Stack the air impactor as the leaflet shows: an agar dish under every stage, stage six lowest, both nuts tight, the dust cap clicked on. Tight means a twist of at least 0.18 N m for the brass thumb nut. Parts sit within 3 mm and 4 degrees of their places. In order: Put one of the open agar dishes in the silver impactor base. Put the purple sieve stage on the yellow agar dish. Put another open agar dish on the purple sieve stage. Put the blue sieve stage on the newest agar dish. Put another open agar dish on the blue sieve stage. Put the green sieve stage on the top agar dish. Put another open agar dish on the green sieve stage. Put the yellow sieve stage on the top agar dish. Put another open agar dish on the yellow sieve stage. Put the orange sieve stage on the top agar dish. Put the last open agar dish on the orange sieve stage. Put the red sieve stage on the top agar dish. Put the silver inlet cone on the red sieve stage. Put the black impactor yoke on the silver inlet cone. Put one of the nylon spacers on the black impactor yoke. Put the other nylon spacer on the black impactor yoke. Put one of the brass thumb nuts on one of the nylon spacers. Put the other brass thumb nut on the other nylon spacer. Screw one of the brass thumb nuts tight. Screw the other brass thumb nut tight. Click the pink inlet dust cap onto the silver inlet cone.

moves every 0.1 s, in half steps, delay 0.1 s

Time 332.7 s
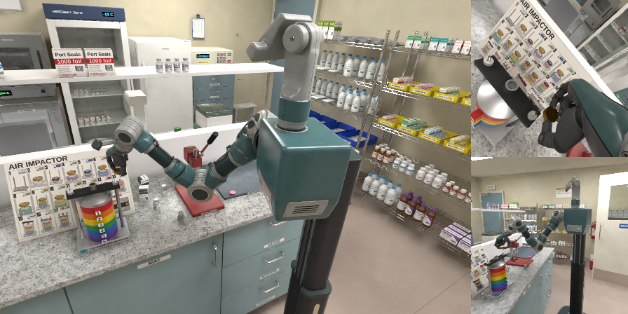C527 R394631465500600500425500566013t517526606i518564608m506544567r490541560l478541554e473639461

hold
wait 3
R506498500
R507498498
hold
R504498499
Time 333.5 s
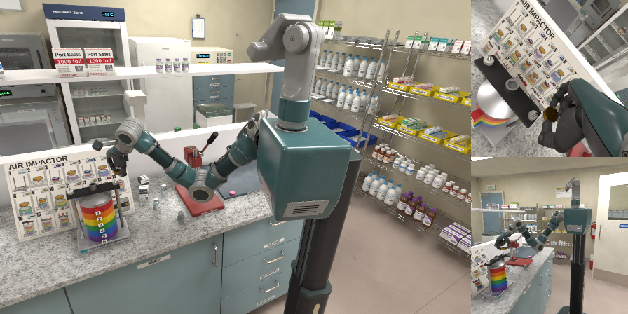C527 R395631465499600500425500566013t517526606i518564608m506544567r490541560l478541554e474640462

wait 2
R501500496
R498500493
R497502489
R497502489
R497502489
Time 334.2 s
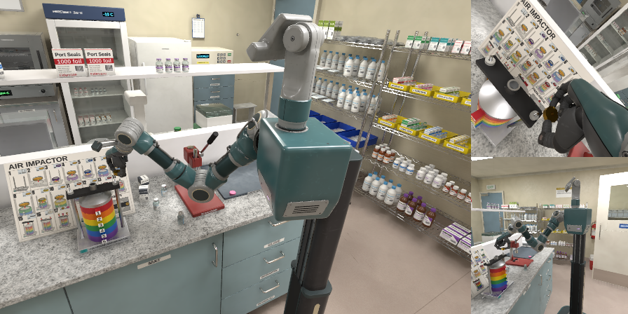C527 R394632463500600500425500566013t517526606i518564608m506544567r490541560l478541554e473640461

R497500492
R497500492
R498502490
R498504490
R500508492
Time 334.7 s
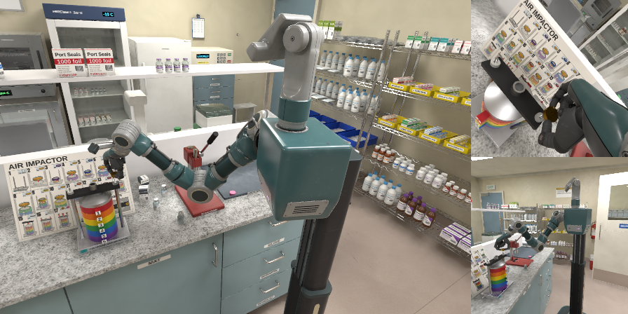C527 R393633462500600500425500566013t517526606i518564608m506544567r490541560l478541554e473639460

R501508496
R503506497
hold
R503502497
R501504499
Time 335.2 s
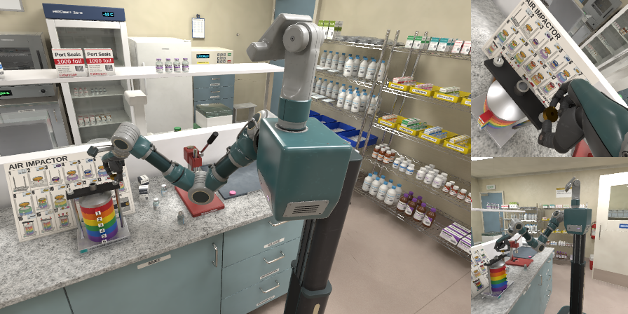C527 R392635461499600500425500566013t517526606i518564608m506544567r490541560l478541554e474640459

R503506500
R504506499
R504504499
R503504497e500498508
R503504497
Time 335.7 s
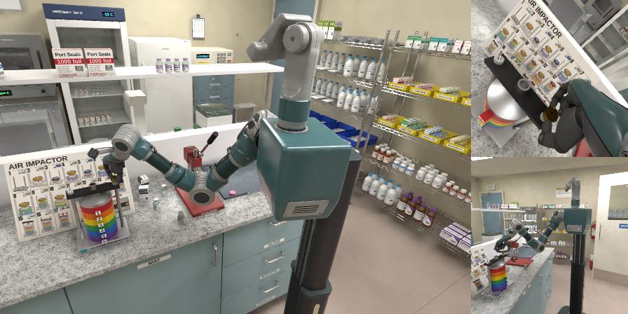C527 R392636461499600500425500566013t517526606i518564608m506544567r490541560l478541554e474641459

R504504499
hold
R503500497
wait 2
Rt500501500i500498499
Rt501500500i500499500
Rt500499500i500501500
Rt500498500i500502500
Rt499497501i500502500
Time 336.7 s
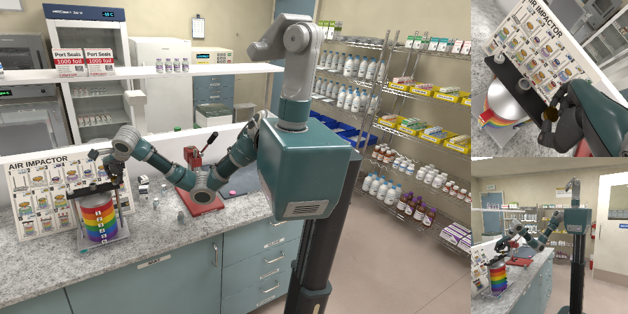C527 R392637461499600500425500566014t518526606i518566608m506544567r490541560l478541554e475641460

Rt499496501i500503500
Rt499494500i499507500m500499503r500500502l500500502
Rt500497499m500499505r500500503l501498503
Rm500500505r500501503l501499504
Rm500500504r500500502l501499503
